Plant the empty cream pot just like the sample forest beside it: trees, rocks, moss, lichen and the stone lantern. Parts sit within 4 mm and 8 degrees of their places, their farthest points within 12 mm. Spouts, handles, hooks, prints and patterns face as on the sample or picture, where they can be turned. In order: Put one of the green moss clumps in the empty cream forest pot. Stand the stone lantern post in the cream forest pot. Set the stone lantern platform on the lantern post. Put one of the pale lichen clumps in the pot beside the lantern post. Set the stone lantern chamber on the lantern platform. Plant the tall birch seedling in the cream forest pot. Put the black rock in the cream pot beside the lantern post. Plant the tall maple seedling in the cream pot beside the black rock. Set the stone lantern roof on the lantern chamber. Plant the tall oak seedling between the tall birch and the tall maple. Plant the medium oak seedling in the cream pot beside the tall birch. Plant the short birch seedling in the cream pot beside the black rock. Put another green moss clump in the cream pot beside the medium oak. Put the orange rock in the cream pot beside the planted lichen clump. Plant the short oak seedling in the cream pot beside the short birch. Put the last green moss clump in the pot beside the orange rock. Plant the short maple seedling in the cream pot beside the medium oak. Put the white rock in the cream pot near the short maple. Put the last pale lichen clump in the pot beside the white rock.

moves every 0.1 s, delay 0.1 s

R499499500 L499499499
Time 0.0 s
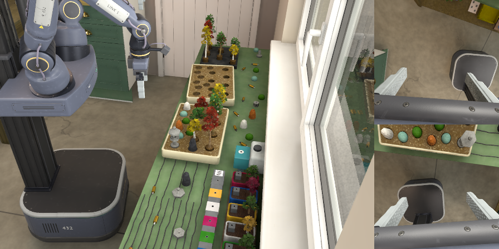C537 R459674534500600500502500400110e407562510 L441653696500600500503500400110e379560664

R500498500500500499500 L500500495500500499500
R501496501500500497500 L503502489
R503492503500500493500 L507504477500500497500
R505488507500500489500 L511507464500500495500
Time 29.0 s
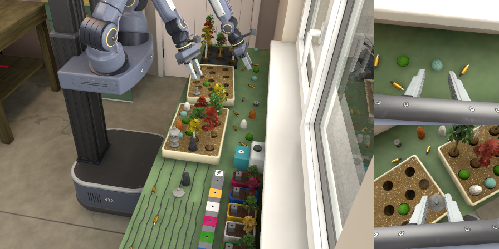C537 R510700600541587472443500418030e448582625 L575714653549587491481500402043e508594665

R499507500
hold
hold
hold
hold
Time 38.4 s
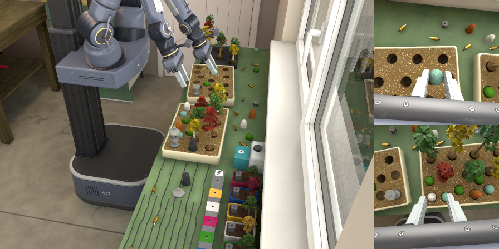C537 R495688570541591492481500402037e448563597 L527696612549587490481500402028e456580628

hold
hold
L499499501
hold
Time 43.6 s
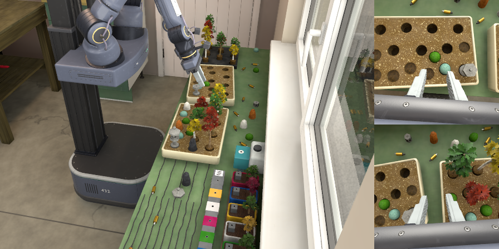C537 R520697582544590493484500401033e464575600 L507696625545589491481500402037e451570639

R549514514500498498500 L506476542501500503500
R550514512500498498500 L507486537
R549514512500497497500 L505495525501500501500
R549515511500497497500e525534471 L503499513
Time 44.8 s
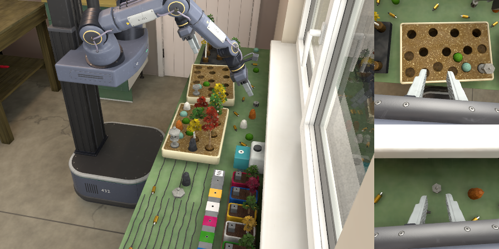C537 R569715594549587496491500400033e488608577 L509688642542591492481500402037e454563653

hold
R502505500
R507512500500499499500
R511520499
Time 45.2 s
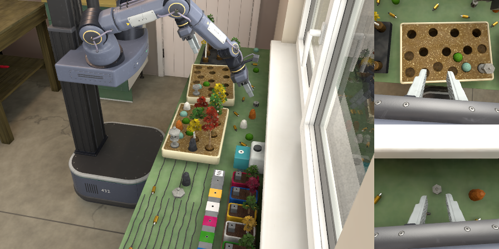C537 R570717594550587496491500400033e489611577 L509688642542591492481500402037e454563653

R513524498
R512522498
R509517499500500500493
R507512500
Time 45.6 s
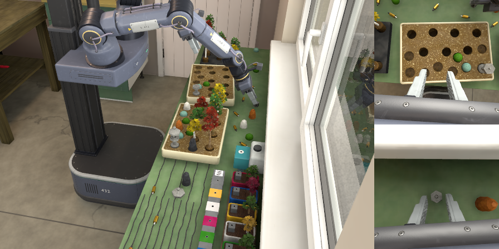C537 R575726593550587496492500400033e491622577 L510688642542591492481500402037e454563653

R505510500
R503505499
R501501500499500500493
hold
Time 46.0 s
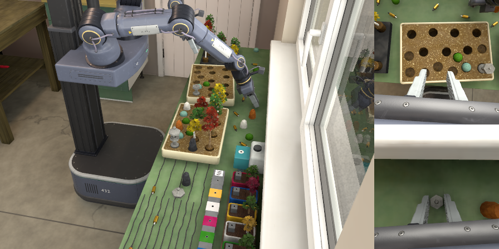C537 R577729593550587496492500400021e492626577 L509688642542591492481500402037e454563653

R499499501500500500493
hold
hold
R499499500500500499504
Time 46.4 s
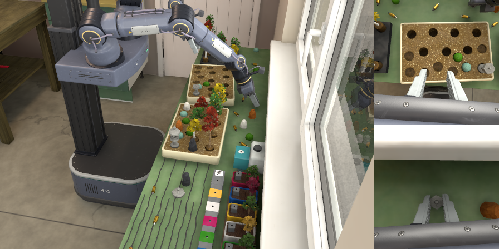C537 R577729593550587496492500400021e492626577 L509688642542591492481500402037e454563653

hold
hold
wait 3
R500498501
hold
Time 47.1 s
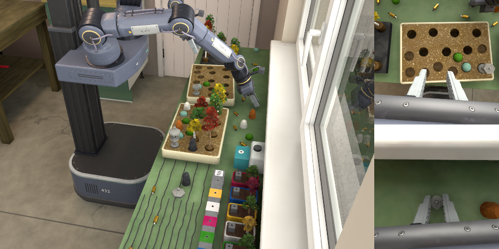C537 R577729593550586496492500400021e492626577 L509688642542591492481500402037e454563653

hold
hold
R496493500500499500500
R492485501500498500500
R481476503500495500500
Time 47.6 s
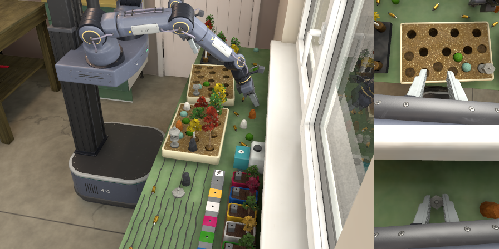C537 R576726593550586497493500400021e492623577 L510688642542591492481500402037e454563653

R468473506500492500500
R459469507500490500500e484450496
R454466507500488500500
R453464507500486501500
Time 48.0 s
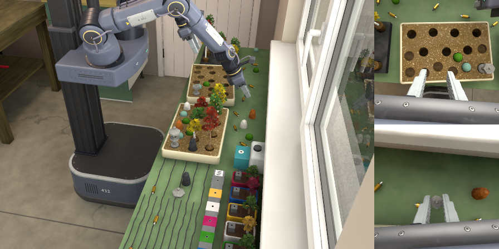C537 R561714595551586504507500400021e485602576 L509688642542591492481500402037e454563653

R454465506500485501500
R453466506500485500500
R450469507500486500500
R447475509500486500500
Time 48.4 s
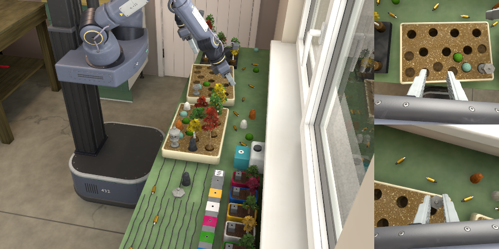C537 R542701597549586514526500404021e474584574 L509688642542591492481500402037e454563653

R444483509500487501500
R442491510500489501500
R444496509500491500500
R453502508e488492545
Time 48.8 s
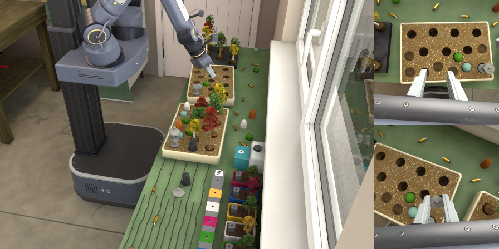C537 R520696601546586522542501409021e463573589 L509688642542591492481500402037e454563653

R464506506
R480509503
R492509501
R498507500
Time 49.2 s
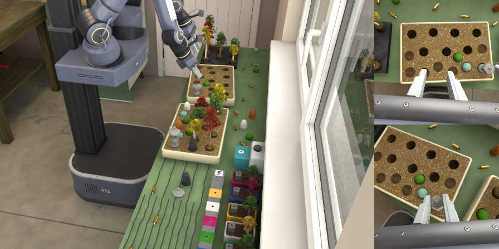C537 R510698602545586522543501410021e462573599 L509688642542591492481500402037e454563653

hold
hold
hold
R499505500499500500500
R498511500
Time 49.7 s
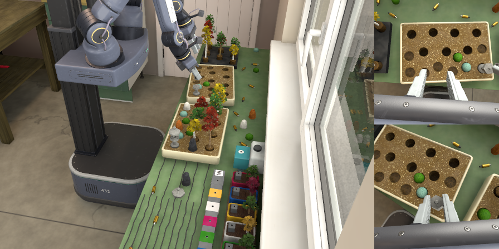C537 R510700602545586522543500410021e464575601 L509688642542591492481500402037e454563653

R497515500
R497514499
R498512499
R499509500
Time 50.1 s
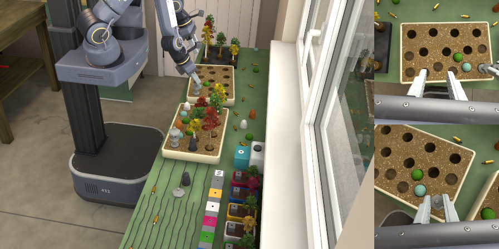C537 R509706602545587521543500410021e467579605 L509688642542591492481500402037e454563653

R499506500
R499504500
R500502500
R500501500
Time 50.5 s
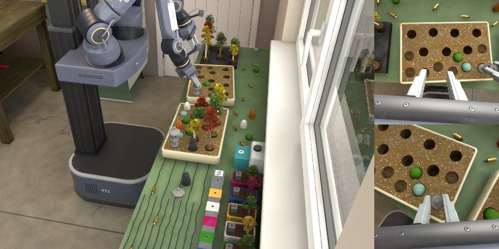C537 R509709602545587521543500410021e470582607 L509688642542591492481500402037e454563653

R500501500
hold
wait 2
R499500500500500501490
R499499500500500501510
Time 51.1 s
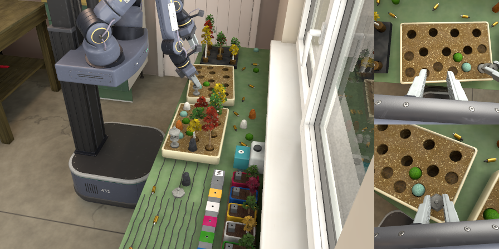C537 R510709602545587521543500410021e470583606 L509688642542591492481500402037e454563653

R499499500500500500507
hold
hold
hold
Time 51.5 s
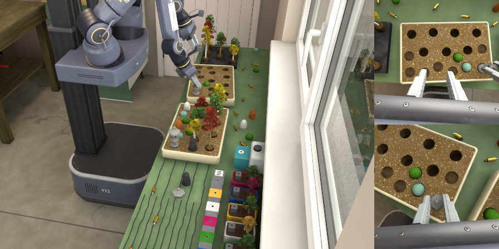C537 R509709602545587521543500410028e470582606 L509688642542591492481500402037e454563653

hold
R499498500 L499500502500500500484
R497493499e495495500 L499504507
R494487497 L498508514500499500500
R492481491 L497511521499493497500
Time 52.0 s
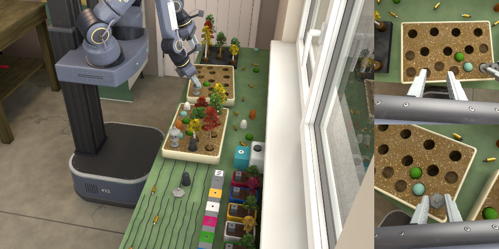C537 R509706601545587521543500410028e468580606 L509690645542591492481500402029e458563656

R491478482499500501500 L497511524499487493500
R491476467 L497512525499483491500
R491478455499501502515e482478448 L498510524500482491500
R492481446e481482445 L498509524500481491500
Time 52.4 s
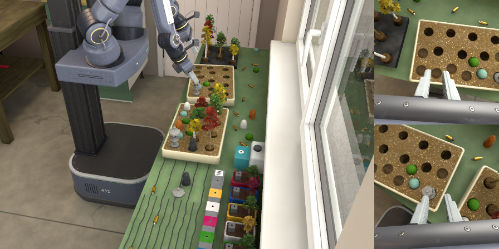C537 R505697589544588520543500409028e461571590 L508694655552586501502500400021e465567655

R493483444499502502500e480487449 L498508524501481491500
R493486443499502502500e483492459 L499508523501481491500
R494488443499501502500e489496472 L500507524502482491500
R493492443499501502500e496501482 L501507524503482491500
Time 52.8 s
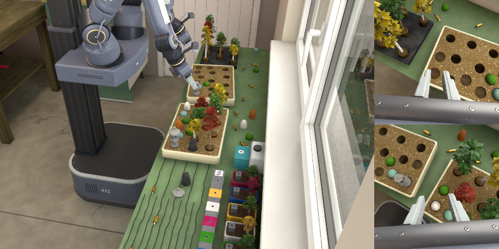C537 R503691566542589518540500408043e455567573 L508698664560578518528500404021e470574646

R493494444499501502500 L502506524503482491500e507522477
R493496444499501502500 L504505523504482491500e506522478
R493498444499501503500 L505505524504482492500
R493500442499502503500 L507506524505481492500
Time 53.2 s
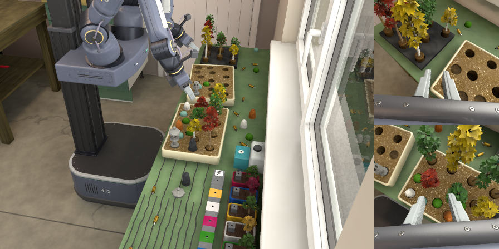C537 R502690545540590517539500408043e455568568 L509700673562571535549500413021e472580639

R494502444499502502500 L508506524505482493500
R494505444499502502500 L508508522505483493500
R493507443499501502500 L508509520505485494500
R494509444499501502500 L506509515504488496500
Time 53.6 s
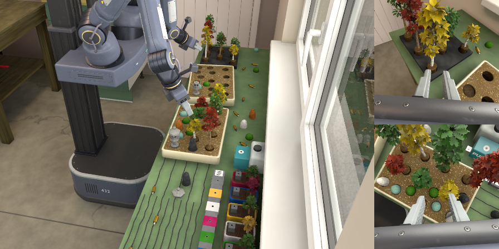C537 R500691522537592515537501407043e460575560 L513703682557561555569500428021e475590632

R494511445498501502500 L504507510503492497500
R494514445498502501500
R493517446499502501500 L500501502
R494520448499502501500 L499500500500500500500
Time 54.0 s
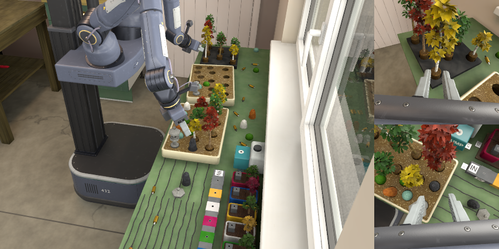C537 R497698496535593513535500406043e466590545 L514706685554557562576500435021e478596630

R495522449499501502500
R496524451499501502500 L500500501
R496524455499501501500
R498520468
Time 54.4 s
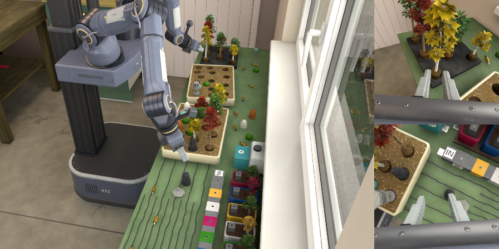C537 R496708475532594513534501406043e467608532 L514706685554557562576500435021e478596630

R499515481
R500508492
hold
hold
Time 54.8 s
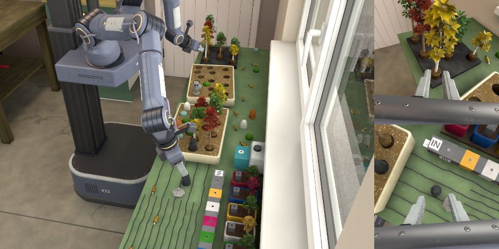C537 R496712470532594512533500406043e466614528 L514706685554557562576500435021e478596630

hold
hold
hold
R500498502
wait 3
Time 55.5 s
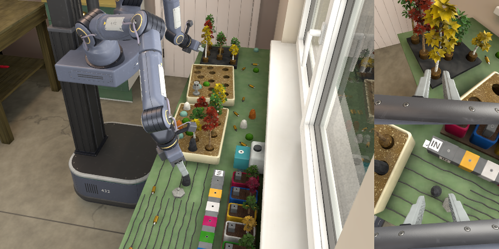C537 R496712470532594512533500406043e466614528 L514706685554557562576500435021e478596630

L502505504500500501500
L506511508
L510517513501500501500
L512518515501500501497
L512513515501500501500
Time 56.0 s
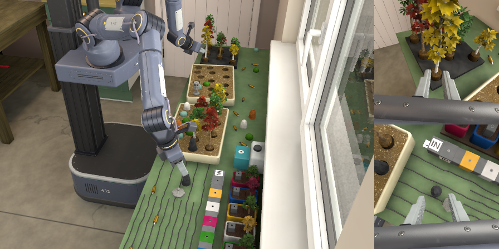C537 R496712470532594512533500406043e466614528 L517710687553557563576501435021e482601630

L511506514
L510502512
L508501511
L505500507500500500497
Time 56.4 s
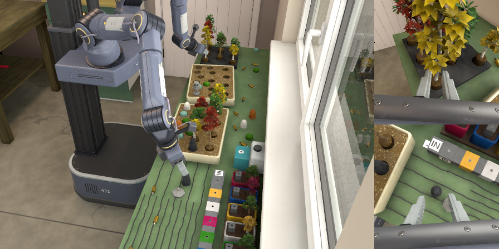C537 R496712470532594512533500406043e466614528 L522713694552557563576503435018e488605633

hold
L500499501500500500497
hold
L499500500500500500497
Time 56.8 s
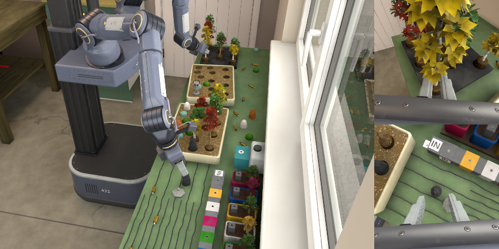C537 R496712470532594512533500406043e466614528 L523713695552557563576503435012e488605634

hold
L499500501500500500497
hold
hold
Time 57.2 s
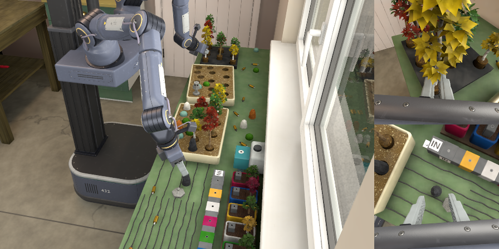C537 R496712470532594512533500406043e466614528 L523714694552557563576503435007e488606634

hold
L500493501
L500485500
L499478495500503500500
L498475487500507500500
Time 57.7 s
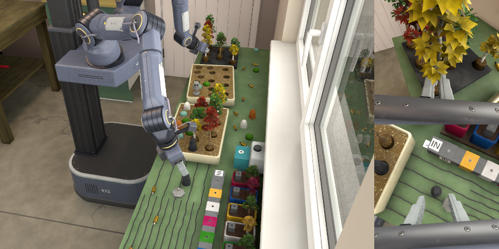C537 R496712470532594512533500406043e466614528 L523710694552557563576503435007e485600634

L497473474500513500500
L497471463500517500500
L496474458500519500500
L497479458500520499500
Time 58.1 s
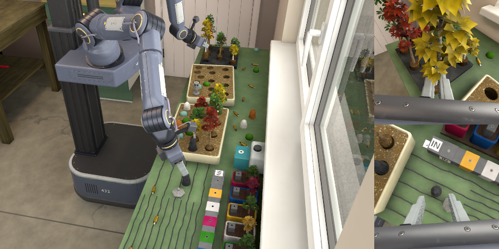C537 R496712470532594512533500406043e466614528 L522700684561558554564503423007e477591633

L498485457500520499500
L501490458500519500500
L505496458500519500500
L509502461500518500500
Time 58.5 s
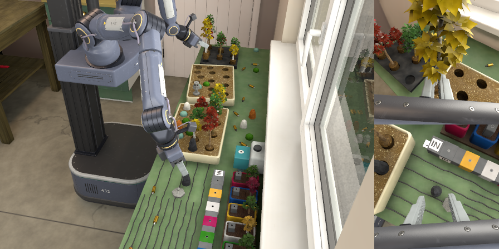C537 R496712470532594512533500406043e466614528 L522693667574557535541503409007e467584631

L515509462500518500500
L519513464500518500500
L519513475500514500500
L515510487500509500500
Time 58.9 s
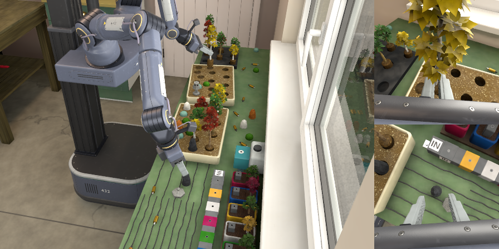C537 R496712470532594512533500406043e466614528 L528696651581557515516504401007e469586630

L509505496499505500500
hold
hold
L499499501
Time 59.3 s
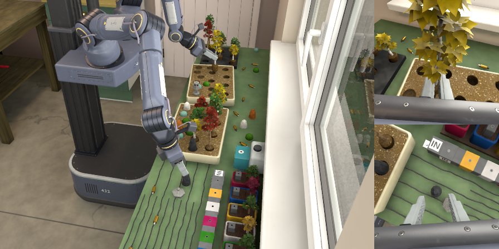C537 R496712470532594512533500406043e466614528 L532699647581558508507503400007e473589631

L500499500
L505500498
L511501495
L518502492
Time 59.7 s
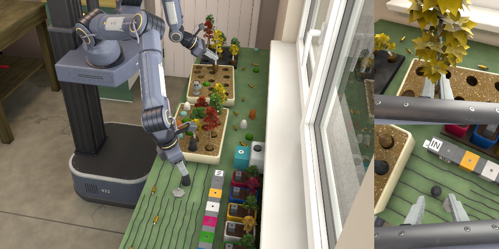C537 R496712470532594512533500406043e466614528 L535700646581557508507503400007e473589631

L522503489
L523503488500500499500
L521504489
L515506493
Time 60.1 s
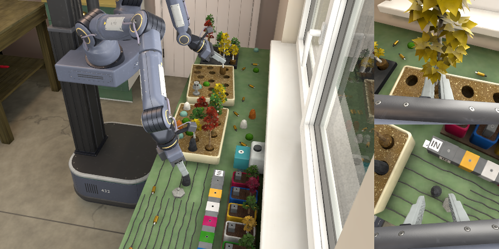C537 R496712470532594512533500406043e466614528 L544701641582557508507503400007e475593630

L508509497
L502510499e503512494
L500511500
L499511500
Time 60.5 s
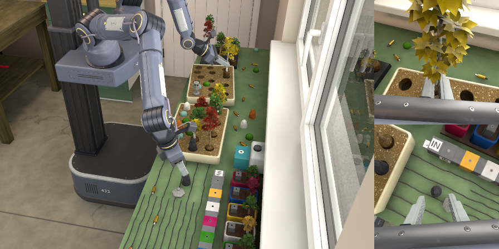C537 R496712470532594512533500406043e466614528 L546706640582557508508503400007e477597628

L499511501
L499511501
L499509501
L499506501
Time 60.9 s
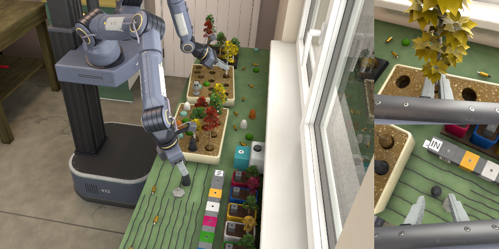C537 R496712470532594512533500406043e466614528 L546710640582557508508503400007e479601627

hold
hold
L499501501
L499500501500500501509
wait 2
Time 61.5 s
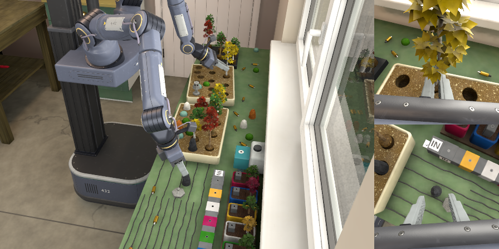C537 R496712470532594512533500406043e466614528 L546710640582557508508503400008e479601627

hold
R499499501 L499498501
R501505502 L494497500
R502513503 L487497500
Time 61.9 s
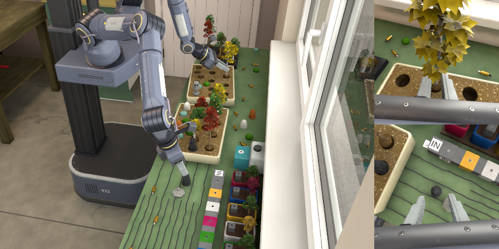C537 R496713470532594512533500406043e466614528 L546710640582557508508503400016e478601627

R505522504 L481497499
R506526504500500500497 L476495500500500501500
R506524504 L473491502499502505500
R505518504 L471485505499505509500
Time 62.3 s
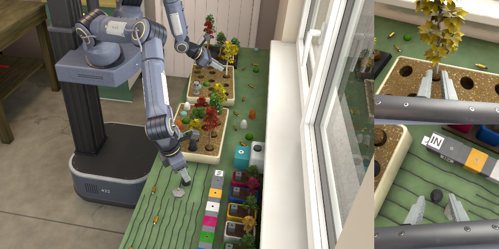C537 R498723471532594512534501406043e468622527 L537708639580559507506503400016e474597626

R504512503 L472475508499507513500
R503510502499500500497 L475469509499507514500
R501506501 L483473509500505512500
R501502501500500500497 L492482508500503508500
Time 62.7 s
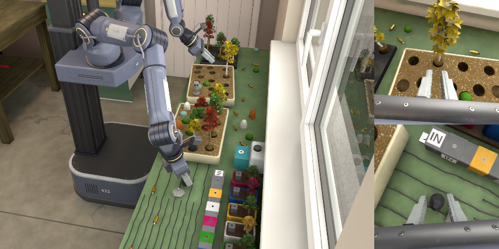C537 R500728472532594512534500406037e468625527 L527697642569573499497502400016e470578640

R500499501 L498492505
R499498501500500500497 L499497504500501501500
R499498501 L499500502
R499498501499500500497
